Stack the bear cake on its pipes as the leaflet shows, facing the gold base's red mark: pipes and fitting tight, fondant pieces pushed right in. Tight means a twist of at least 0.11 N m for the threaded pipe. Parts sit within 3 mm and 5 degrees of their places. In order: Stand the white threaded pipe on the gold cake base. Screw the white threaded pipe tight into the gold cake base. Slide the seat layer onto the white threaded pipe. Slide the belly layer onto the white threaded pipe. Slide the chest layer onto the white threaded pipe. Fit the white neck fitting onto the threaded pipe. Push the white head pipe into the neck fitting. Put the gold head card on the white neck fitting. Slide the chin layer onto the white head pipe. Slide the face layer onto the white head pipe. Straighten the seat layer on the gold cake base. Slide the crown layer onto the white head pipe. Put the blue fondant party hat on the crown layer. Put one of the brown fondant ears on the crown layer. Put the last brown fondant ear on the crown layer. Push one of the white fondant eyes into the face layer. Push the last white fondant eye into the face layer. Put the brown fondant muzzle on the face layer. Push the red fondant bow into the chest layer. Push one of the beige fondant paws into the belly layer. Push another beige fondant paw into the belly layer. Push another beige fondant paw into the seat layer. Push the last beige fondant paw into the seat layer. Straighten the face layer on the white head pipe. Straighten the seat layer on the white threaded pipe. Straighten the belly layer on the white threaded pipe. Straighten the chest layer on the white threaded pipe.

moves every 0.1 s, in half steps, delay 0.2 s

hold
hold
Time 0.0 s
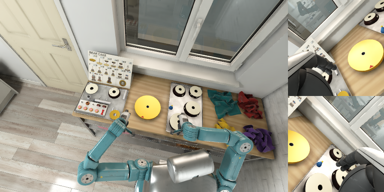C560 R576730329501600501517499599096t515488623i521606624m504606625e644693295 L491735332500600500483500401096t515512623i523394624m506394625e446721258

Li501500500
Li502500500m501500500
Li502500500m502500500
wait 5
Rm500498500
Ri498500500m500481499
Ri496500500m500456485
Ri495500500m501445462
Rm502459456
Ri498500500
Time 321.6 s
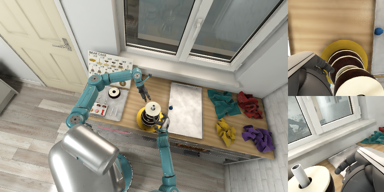C560 R548753352452554569582499557039t515509624i515584625m507544574e559742233 L527750382550536421519407469059t515502625i515400625m506457575e436714393

R531494507492470493500t500505500i500495500m500500499 L446476462i500511500
R531510507492470493500t500501500i500498500m500500501 L446476462t500494500i500510500
R530526506494470494500t500502500i500497500m499500500 L458482470i500503500
R526536505496474494500i500501500m500500501 L473488482i500504500
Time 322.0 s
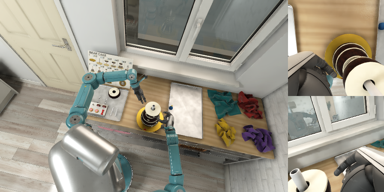C560 R554750353444559558571499570035t515513624i515580625m507544574e563732235 L518746376551536422519407469042t515492625i515414626m506457575e427713394

R517536506497480497500 L488494492t500497500
R511528504497486497500 Lt500500499i500502500m500500499
R506516502 Lt500495499i500506499m500500498
R502506501 Lt501500500i500501500m501500500
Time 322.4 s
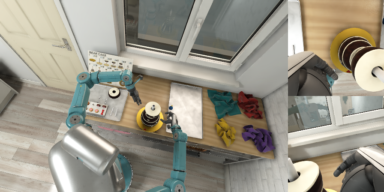C560 R559757354436563544557500582032t515514624i515579625m506544574e561732241 L512743372550536422519407469035t515488625i515420626m506457575e420712394

Lt500499501i500499500
Lm500500501
hold
R500510500e497522503 L500510500e502520501
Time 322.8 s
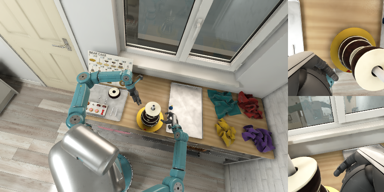C560 R560759354436564542554500584032t515514624i515579625m507544575e560733243 L512743372550536422519407469032t515486625i515421626m507457574e420712394

R500528500500498500500e492556506 L500528500e506550502
R500546500e488580509 L502546501497500501500e508570503
R501554503e488584509 L503554503e506574502
R502550501e491576507 L502548501e503566503
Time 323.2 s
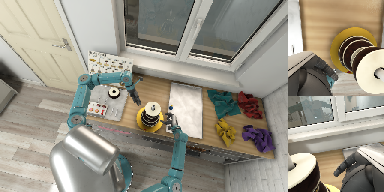C560 R559765354435564541554500584032t515514624i515579625m507544575e559743243 L512749372550536421520407470032t515486625i515421626m506457574e421721394

R500544500e496568505 L498542499e503560503
R498538499e498564506 L498540499e503558503
R498538499e496564505 L500538500e505558504
R500530500e497562508 L501530498e505554504
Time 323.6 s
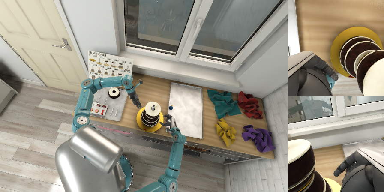C560 R560775354435564541554500584032t515514624i515579625m507544575e557759245 L512759372550536421520407470032t515486625i515421626m506457574e422734395

R500518500e497552508 L499518497e507546505
R498504499e495528507 L498504499501500498500e504526501
hold
R498498499
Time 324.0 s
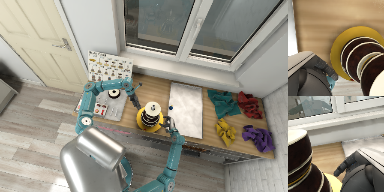C560 R560780354436564541554500584032t515514624i515579625m507544575e557768246 L512763372550536421520407470032t515486625i515421626m506457574e423743395

hold
hold
R502524501 L503512503508502496500
R502548501 L504522506519506490500
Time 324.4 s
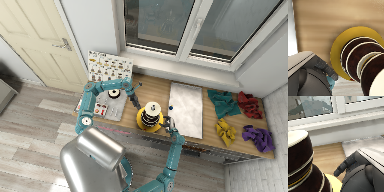C560 R559779354436564541554500584032t515514624i515579625m507544575e556769246 L511762372550536421519407470032t515486625i515421626m506457574e423744395

R502576501 L505536510530512481500
R502592501500502500500 L506548513539516474500
R500584500 L507558515547518468500
R500562500 L507562515551520465500
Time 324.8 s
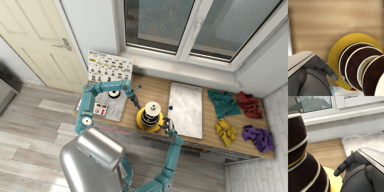C560 R560791354435564541554500584032t515514624i515579625m507544575e554772246 L512769373550543425507411454032t515486625i515421626m506457574e421744395

R500534500 L505560515551520465500
R500512500 L505558515551518465500
L505560515551518465500
L505560515550520467500
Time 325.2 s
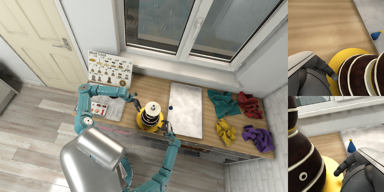C560 R560802354436564542555500584032t515514624i515579625m507544575e550777246 L514782377552556436479436426032t515486625i515421626m506457574e412746393

L504556512547518468500
L504550512542516471500
L504544508537514475500
L504538508531512479500
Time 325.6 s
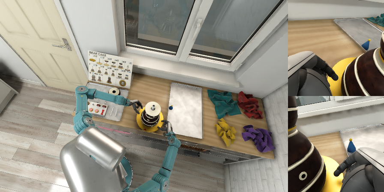C560 R560802354436564542555500584032t515514624i515579625m507544575e550777246 L515795380559564450456473414032t515486625i515421626m506457574e404749390

L502528507522508485500
L501518504515506488500
hold
hold
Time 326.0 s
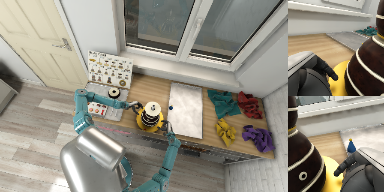C560 R560802354436564542555500584032t515514624i515579625m507544575e550777246 L516802382564564458447497415032t515486625i515421626m506457574e402754387

hold
hold
R494504506500496500500 L506504494500496500500
R486506514500494500500 L512506485500494500500
R485506518500492500500 L515506482500494500500e513524494
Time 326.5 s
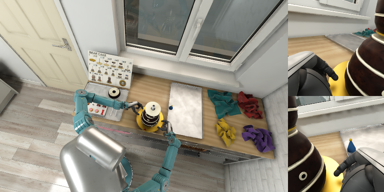C560 R560802354436564542554500584032t515514624i515579625m507544575e550777246 L516803382565564459446500416032t515486625i515421626m506457574e401756386

R486502516500494500500 L514504484500494500500e515522495
R487502512 L514502486e514518497
R487502506 L512502490e511512498
R489500500500504500500 L512500496500504500500t501500499
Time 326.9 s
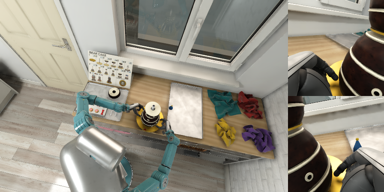C560 R557803357434564538550500586032t515514624i515579625m507544575e549776251 L519804379566564461450500413032t515486625i515421626m506457574e404761385

R491500497500508500500 L511498500500508500500
R491500497500510500500 L510498501501512498500i501502500
R489500494500510500500i501497500 L509498503501512498500t502495500i501504500
R489500494500508500500t502501500i501498500 L509498503498510499500t502491500i502508500m500500497
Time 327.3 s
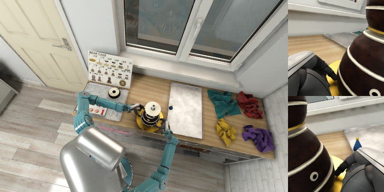C560 R555803357436565541554500584034t514514624i515581625m507544575e548777249 L521804379565565460448500415035t513487624i514419625m506457574e405761385

R493500495500506500500t502506500i501494500m500500499 L506498502498508499500t502486499i502513499
R498500495t502511499i501489499m500500497 L499498504501506498500t503489499i502511499m500500497
R505500493t502513499i501487499 L494498504t503494499i501507499m500500497
R507498492t502508499m500500497 L492498506t502500500i500501500m500500497
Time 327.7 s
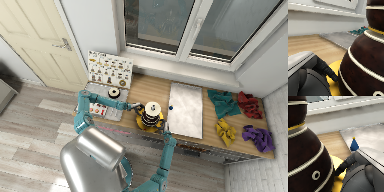C560 R555804356439565545559500581032t514516624i515580625m507544574e548779246 L521804380562565456442500418025t513480624i515425625m506457572e406759387

R509498493t501501500i500497500m500500497 L492498506t501504500i500497500m500500497
Rt500495501i500504501m500500497 L494500504t500505501m500500497
Rt500490501i500509501m500500502 Lt500507501i500493501m500500506
Rt500491501i500508501m500500505 Lt500506501m500500506
